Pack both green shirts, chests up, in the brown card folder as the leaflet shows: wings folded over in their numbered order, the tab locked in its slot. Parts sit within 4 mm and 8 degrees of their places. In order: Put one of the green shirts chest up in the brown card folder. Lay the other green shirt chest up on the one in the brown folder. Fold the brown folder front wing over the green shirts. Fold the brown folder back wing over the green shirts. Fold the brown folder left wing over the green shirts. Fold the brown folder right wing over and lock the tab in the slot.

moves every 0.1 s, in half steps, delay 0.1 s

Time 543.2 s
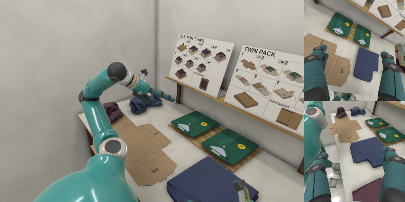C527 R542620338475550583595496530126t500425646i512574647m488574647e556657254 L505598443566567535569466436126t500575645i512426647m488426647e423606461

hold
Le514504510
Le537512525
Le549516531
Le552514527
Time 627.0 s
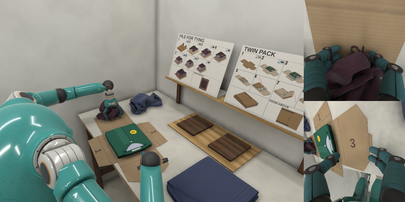C527 R492672414488578561531561427070t500456644i512543645m488542646e494632304 L431684541505600495414501449071t500545646i512456647m488456647e358630517

R491500493492470514500
R490502491492468514500
R490502491492468514500
R488504492492468514500
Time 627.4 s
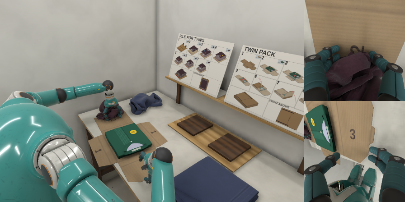C527 R490671412469579553540561431070t500456644i512543645m488542646e499630308 L431684541505600495414502449071t500545646i512456647m488456647e358630517

R488506492492468514500 Lt500499499
R488508492490470514500
R488510492490470514500
R490514493492470512500 Lt500501500
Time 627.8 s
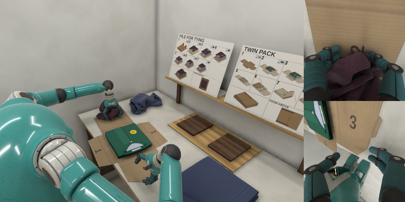C527 R487672410448577536550562439070t500456644i512543645m488542646e503632316 L431684541505600495414502449071t500544645i512456647m488456647e358630517

R493510496496482507500 L500502500
hold
hold
R500500500500500500500 Lt500501501
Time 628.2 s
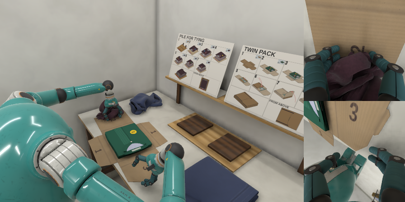C527 R485674408439575525554563444070t500456644i512543645m488542646e504635321 L431684541505600495414502449071t500545645i512456647m488456647e358630517

R500502500
R501510502 L500504500
R502520507 L500508500
R502520507 Lt500501500
R498516508501500502500
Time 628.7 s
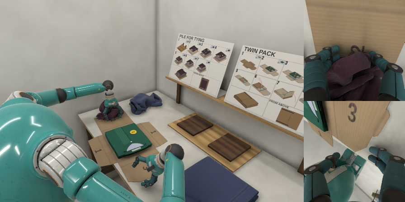C527 R485676409439575525554563444070t500456644i512543645m488542646e504636322 L431684541505600495414502449071t500545646i512456647m488456647e358630517

R495508511
R492506514
R491504516
R491502516i500505501
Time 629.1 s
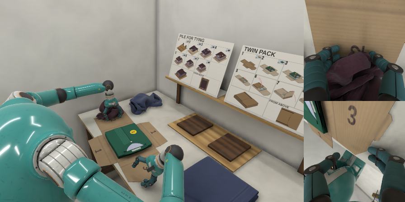C527 R484678411438574526554564445068t500456644i512540645m488542646e504638324 L431684541505600495414501449071t500545645i512456647m488456647e358630517

R492498514i500504501 L500508500
R493490510500500500500
R496474507502500501500
R498462506506502502500t500503496i500498500m500497494
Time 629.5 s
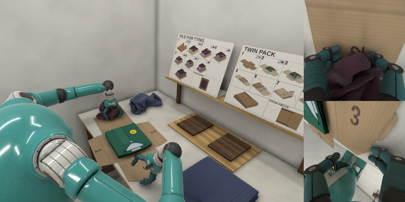C527 R483677412439575525554563444071t500456644i512545645m488542646e505638326 L431684541505600495414501449072t500545645i512456647m488456647e358630517

R499476512511514499500t500508492i500495500m500489485 L498504499
R495498519516526496500t500512486m500489486 L500500500
R494506521520532495500t500510490m500493493
R497504518521532493500t500507499i500490500m500503506 L500498500
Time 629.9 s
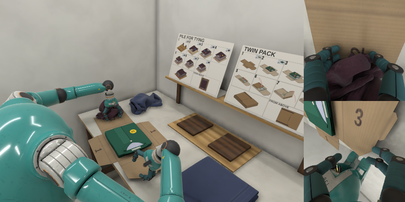C527 R483672415443574536549565442060t500464637i512549645m488532634e504637321 L431684541505600495414501449072t500546645i512456647m488456647e358630517

R499506512519532493500t500496509m500505508
R500508508516532494500t500496506i500491497m500502503
R500510506515526498500 Lt500499500
R502510507512520501500
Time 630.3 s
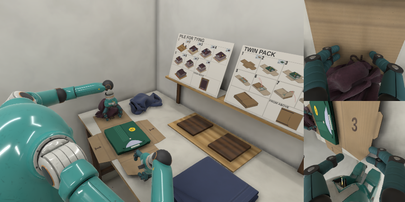C527 R483674419458570557538571441055t500466639i512541645m488535639e497638311 L431684541505600495414502449072t500546646i512456647m488456647e358630517

R501510502508512502500t500500499
R500510500506504502500i500498499
R501508498504500501500
R501504498503500503500
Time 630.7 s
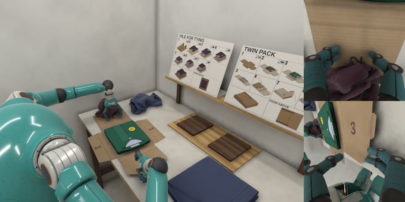C527 R483676420464566566532575442053t500465638i512538642m488534637e492641307 L431684541505600495414502449072t500545646i512456647m488456647e358630517

Rt500501499m500499499
Ri500499499
Rt500497499i500500496m500500496
Rt500500494i500499493m500499494
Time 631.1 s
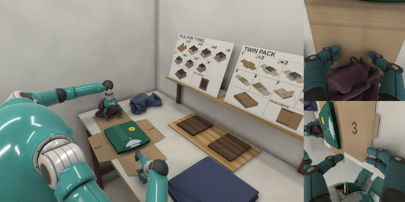C527 R483676419463564567531577444051t500466636i512536641m488533636e491642307 L431684541505600495414502449072t500545646i512456647m488456647e357630517

Rt500501493i500499493m500498495
Ri500497493m500497497
Ri500496495m500496499
Rt500501500i500496497m500495500
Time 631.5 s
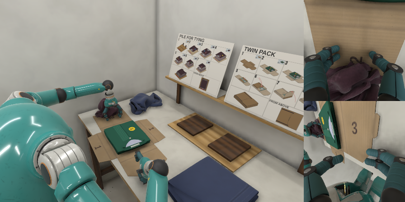C527 R483676419463564567531577444048t500467630i512533633m488530631e491642307 L431684541505600495414502449072t500545646i512456647m488456647e358630517

Rt500502500i500496498m500495500
Rt500503500i500496499m500495500
Rt500503500i500495500m500495500
Rt500507500i500495500m500495500
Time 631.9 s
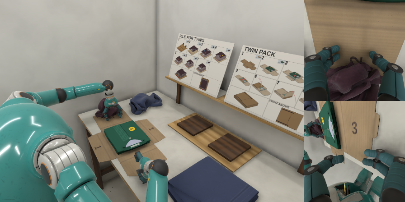C527 R483676419463564567531577444041t500469629i512529630m488525631e491642307 L431684541505600495414502449072t500545646i512456647m488456647e358630517

Ri500495500m500495500
Ri500495500m500495500
Rt500503500i500495500m500495500
Rt500503500i500495500m500495500
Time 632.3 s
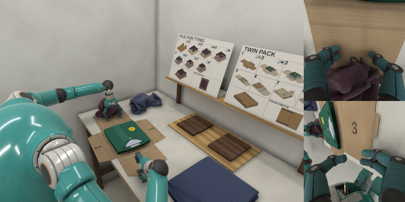C527 R483676419463564567531576444029t500475629i512523630m488519631e491642307 L431684541505600495414502449072t500545646i512456647m488456647e358630517

Rt500503500i500495500m500495500
Rt500504500i500495500m500495500
Rt500504500i500495500m500495500
Rt500504500i500495500m500495500
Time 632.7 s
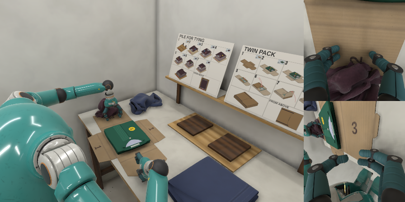C527 R483676419463564567531576444020t500479630i512517630m488513631e491642307 L431684541505600495414502449072t500545646i512456647m488456647e358630517

Rt500504500i500495500m500495500
Rt500505500i500495500m500495500
Rt500505500i500495500m500495500
Rt500505500i500495500m500495500
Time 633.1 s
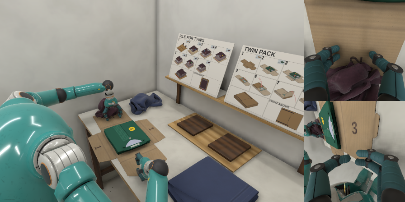C527 R483676419463564567531576444009t500484630i512512630m488508631e491642307 L431684541505600495414502449072t500545646i512456647m488456647e358630517

Rt500505500i500495500
Rt500505500i500495500m500498500
Rt500505500i500496500
Rt500505500
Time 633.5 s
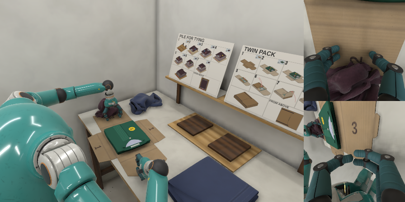C527 R483676419463564567531576444000t500490630i512506631m488504631e491642307 L431684541505600495414502449072t500545646i512456647m488456647e358630517

Rt500502498i500498499m500498499
Rt500506496i500495497m500495497
Rt500511492i500490494m500491494
Rt500515489i500487492m500488492
Rt500510493i500491495m500491495
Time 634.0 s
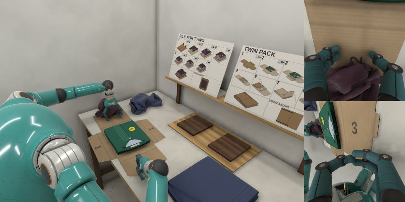C527 R483676419463564567531577444000t500495628i512502629m488502629e491642307 L431684541505600495414502449072t500545646i512456647m488456647e358630517

Rt500504498i500497499m500497499
Rt500499501i500501501m500501501 L498500499
Rt500497501i500503501m500503501
Rt500497501i500503501m500503501
Rm500502500
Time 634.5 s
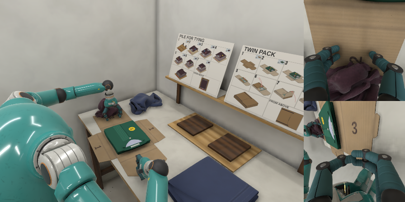C527 R483676419463564567531576444000t500495628i512502629m488502630e491642307 L431684541505600495414502449072t500545646i512456647m488456647e357630517

Rt500499500i500501500m500501500
R502500499500498500500
R508500488494488500500t500494505i500508506m500508506 L499502498
R512498479485476502500t500477514i500523512m500523512 L499504498500502500500
R511496484482470503500t500466515i500532513m500532513 L498504499
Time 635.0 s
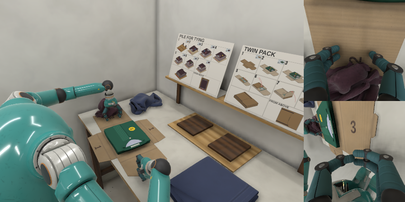C527 R484676417459567562534575443000t500490631i512507633m488507633e492641307 L431684541505600495414502449071t500545646i512456647m488456647e357630517

R505496495482468503500t500470510i500532510m500532510
R501496504480468503500
R498494508481468501500
R496494507483468501500 L499506502
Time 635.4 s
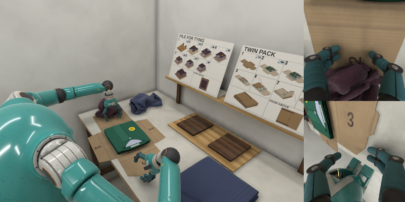C527 R485675416445572541546568443066t500458645i512541645m488541645e501638318 L430685541505600495413502450071t500545646i512456647m488456647e357630517

R496496507483470501500t500499500 L499508502
R496498505489482501500t500499500 L500512500
R499498504496494501500
L498512499
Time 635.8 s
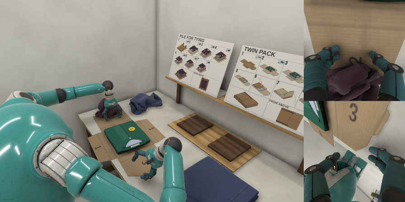C527 R484674417438575524555563445069t500456644i512542645m488543645e507638330 L431685541505600495413501450072t500546645i512456647m488456647e357630517

hold
hold
R501510504
R500518506
R498518508502500501500
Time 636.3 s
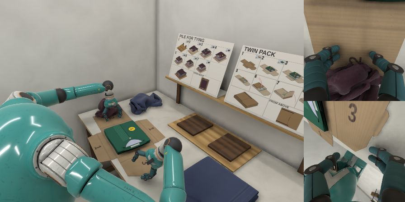C527 R484675417438575524555563445070t500456644i512542645m488543645e507638331 L431685541504600495413501450072t500545645i512456647m488456647e358630517

R498516508501500502500
R495510511
R492504514
R491502516i500504501
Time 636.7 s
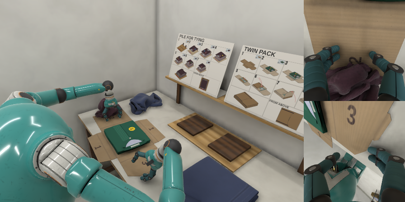C527 R483678419437574524555564446068t500456644i512540645m488543645e506640332 L431685541504600495413501450072t500545645i512456647m488456647e358630517

R491502516i500505501
R492498514
R494490513501500498500i500502501 Lt500500501
R495474509499498496500i500500501
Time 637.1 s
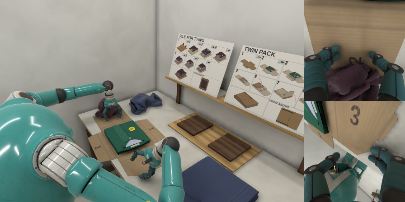C527 R482677420438575523555562444071t500456644i512546645m488543645e507640334 L430685541504600495413501450072t500545645i512456647m488456647e358630517

R495456509499498496500
R492440514497498495500i500495501
R488434521496496493500i500494500
R484434529496496493500i500492500
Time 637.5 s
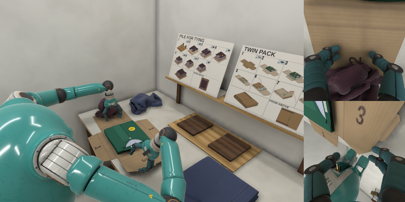C527 R481667422442579520558558443073t500456644i512549646m488543645e510637337 L430685541504600495413501450071t500545646i512456647m488456647e358630517

R482440532498498493500i500490500
R483454530497498495500i500495500
R488470521i500499500
R503506497501500502500i500502500
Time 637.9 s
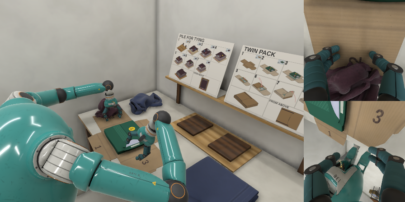C527 R477656428445582517562554443069t500456644i512541646m488543645e514631347 L431685541504600495413501450072t500545646i512456647m488456647e358630517

R521540469503502505500
R526562460504502507500
R523570463506502508500
R519566470507502506500
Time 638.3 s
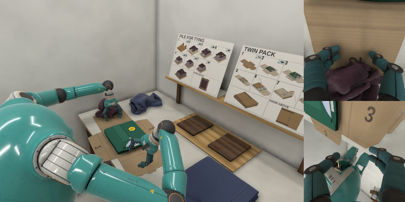C527 R481665422442579520559558444070t500456644i512543646m488543645e512634340 L431685541504600495413501450072t500545646i512456647m488456647e358630517

R514556479505502505500
R509538490504502507500 Lt500499500
R502524501504502507500
R499512502
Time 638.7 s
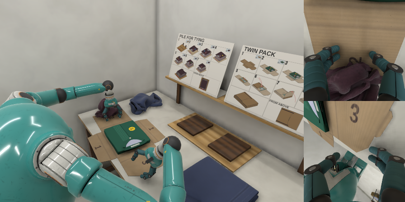C527 R483675418438575524555562445070t500456644i512543646m488543645e507638332 L431685541504600495413501450072t500545646i512456647m488456647e358630517

hold
R502500501500500500500
hold
R501502502
R502508501
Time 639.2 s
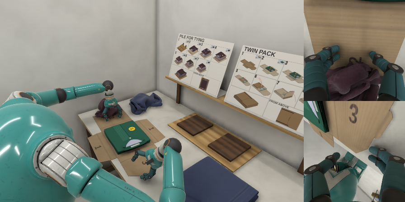C527 R484676419437574525554564446070t500456644i512543646m488543645e507639332 L431685541504600495413501450072t500545645i512456647m488456647e358630517

R505514497
hold
R502506501i500502500 L500514500
Ri500504500
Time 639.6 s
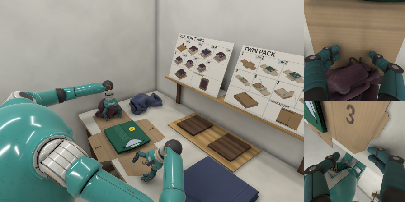C527 R484678418437574525554564446068t500456644i512540645m488543645e506640331 L431685541504600495413501450072t500545645i512456647m488456647e358630517

Ri500505500
Ri500506500
Ri500507500
R499502502500498500500i500508501
R499500504496496493500
R496500505491496487500i500509501
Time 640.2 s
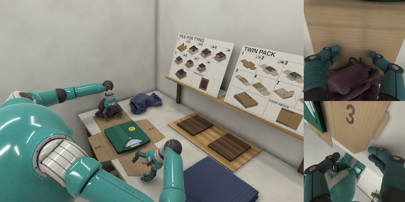C527 R484678418437574524555564446068t500456644i512540645m488543645e507640331 L431685541504600495413501450072t500545645i512456647m488456647e358630517

R496502505491498487500
R496504507i500508500
R495504511 Lt500498501
R494504513500498500500
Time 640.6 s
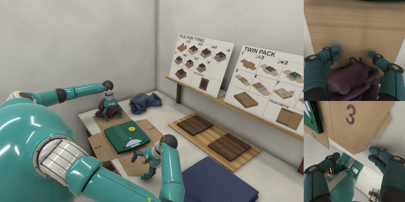C527 R483678419443580519560556443070t500456644i512543645m488543645e508638334 L431685541504600495413501450072t500545645i512456647m488456647e358630517

R494504515
R491504516
R492498512
R496490507499500502500i500503501
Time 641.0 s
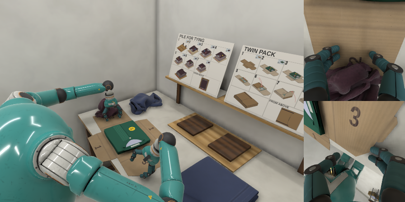C527 R482678421444581518561555444072t500456644i512546645m488543645e509639337 L431685541504600495413501450072t500545646i512456647m488456647e358630517

R499474504500500500500
R499456504499500498500i500498500 Lt500498500
R493442510495498495500i500497500
R488436521494498492500i500495500
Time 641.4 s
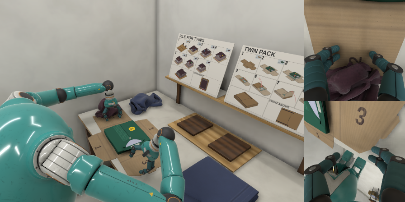C527 R481670422445582517562554443072t500456644i512548646m488543645e510637339 L431685541504600495413501450072t500545646i512456647m488456647e358630517

R484438527493496490500
R482446528493496490500
R481456530493498490500i500498500
R485472525493498490500
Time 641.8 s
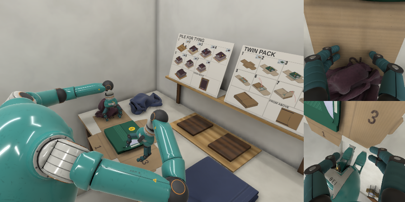C527 R478659427450586512567547442070t500456644i512544646m488543645e514631349 L431685541504600495413501450072t500545645i512456647m488456647e358630517

R502508499499498498500
R521542469504502507500
R529564456508504515500
R528570460510504515500
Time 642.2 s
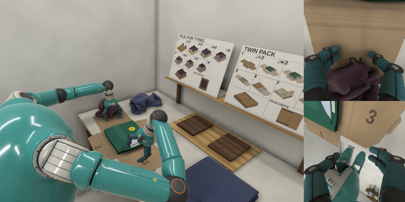C527 R478660426452587511568545441070t500456644i512543646m488543645e514630349 L431685541504600495413501450072t500545645i512456647m488456647e358630517

R523564469511504513500e473534436
R517552478511504513500
R510538488510504515500
R505524497509502513500
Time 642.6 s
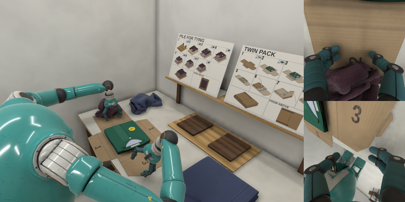C527 R483674419442579520559558444070t500456644i512543646m488543645e509637335 L431685541504600495413501450072t500545645i512456647m488456647e358630517

R504510501504502507500 Lt500497501
R502504501
R499502502500500500500
R499500502 Lt500497500
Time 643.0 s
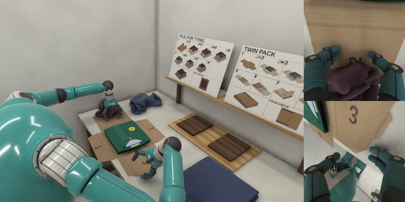C527 R484676419438575523555563445070t500456644i512543646m488543645e507640332 L431685541504600495413501450072t500545646i512456647m488456647e358630517

R502500501
R501506498
R499514498499500498500
R498512501
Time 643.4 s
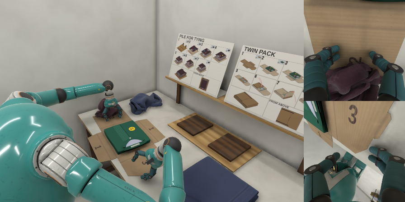C527 R484676419438575523556563445070t500456644i512543646m488543645e507640332 L431685541504600495413501450072t500545645i512456647m488456647e358630517

R498506506
R495504509
R494504513i500502500
R492502514i500503500
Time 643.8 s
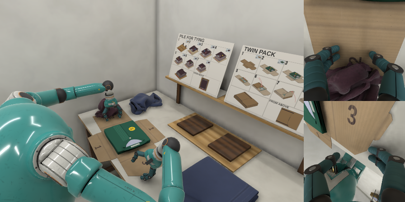C527 R483678419439576523557562445069t500456644i512541645m488543645e507640333 L431685541504600495413501450072t500545645i512456647m488456647e358630517

R492500514
R494498513498500499500
R495492511499498498500
R495474509499498496500
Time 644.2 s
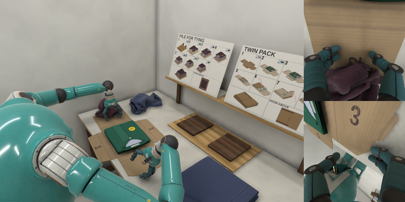C527 R482677421440577522557560444072t500456644i512546645m488543645e507641335 L430685541504600495413501450072t500545645i512456647m488456647e358630517

R496460507497498495500i500496501
R498470506i500494501 Lt500498501
Ri500493500
Ri500492500 Lm500501500
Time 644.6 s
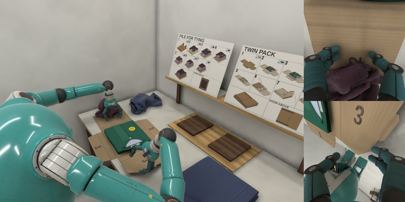C527 R481671422442579519559557443072t500456644i512548646m488543645e509637338 L431685541504600495413501450072t500545645i512456647m488456647e358630517

R499500502
R499494504501498498500i500491500
R492472514496496493500 Lm500500499
R485446525491496487500i500491499 Lm500499500
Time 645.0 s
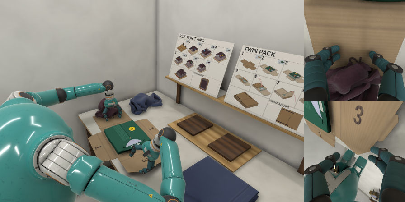C527 R481670422443580518561556443071t500456644i512546646m488543645e510637338 L431685541504600495413501450071t500545646i512456647m488456647e358630517

R477436535490496485500i500490499 Lt500498500m500499500
R474440538490496485500 L500514500
R474454540492494485500i500489499
R476470535493494488500i500489500 Lm500501500
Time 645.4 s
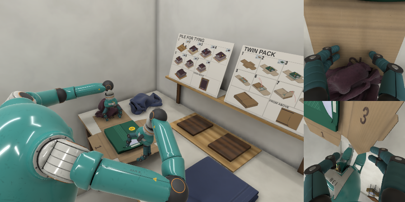C527 R477657428453588510568543440071t500456644i512544645m488543645e514631351 L430685541504600495413501450072t500545645i512456647m488456646e358630517

R485486523496496493500
hold
R497502503i500494500
Ri500496500
